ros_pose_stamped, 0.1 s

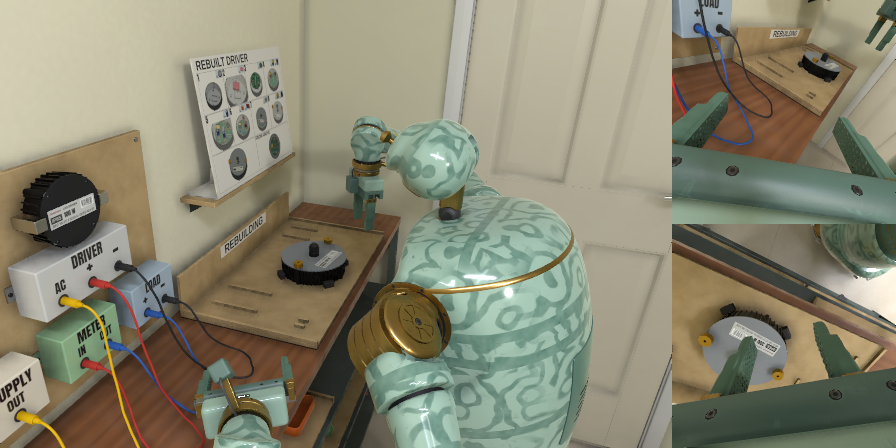R 410 -237 198, 1 0 -100, -76 65 0, 60. L 329 301 147, 63 -75 -19, -75 -65 10, 110. Base. Camera -96 767 677, 46 -79 -40, -86 -51 3
right_pose: {position: {x: 0.4103, y: -0.2368, z: 0.1980}, orientation: {x: -0.421, y: 0.907, z: 0.000, w: 0.005}}
right_gripper: {position: 0.0601}
left_pose: {position: {x: 0.3286, y: 0.3008, z: 0.1474}, orientation: {x: 0.714, y: -0.288, z: 0.564, w: 0.299}}
left_gripper: {position: 0.1100}
base: {forward: 0.0000, left: 0.0000, turn_left: 0.000}

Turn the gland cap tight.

finished: true
